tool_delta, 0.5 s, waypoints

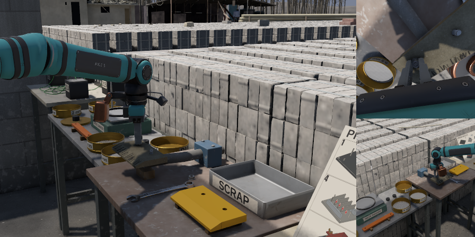R -133 400 1262, 0 100 0, 3 0 -100, 16. Camera 511, 0 25 97, 100 1 0

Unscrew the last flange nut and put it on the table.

R500500500500500415511
